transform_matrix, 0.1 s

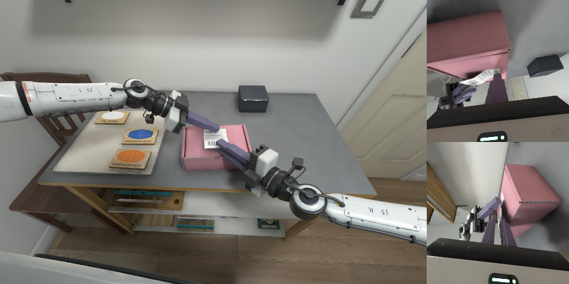R 474 39 104, 62 77 -16, -20 -4 -98, 13. L 556 71 97, 20 -80 -56, 98 22 4, 0. Base. Camera 146 12 502, 65 10 -76, 16 -99 0
right matrix: 0.761 -0.205 0.615 0.474 -0.634 -0.041 0.772 0.039 -0.133 -0.978 -0.161 0.104; gripper: 0.013
left matrix: -0.092 0.975 0.202 0.556 0.557 0.219 -0.801 0.071 -0.825 0.039 -0.563 0.097; gripper: 0.000
base: 0.000 0.000 0.000

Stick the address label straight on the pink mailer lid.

right matrix: 0.762 -0.205 0.614 0.472 -0.634 -0.041 0.772 0.039 -0.133 -0.978 -0.161 0.104
left matrix: -0.095 0.975 0.199 0.555 0.562 0.217 -0.798 0.072 -0.821 0.036 -0.569 0.093
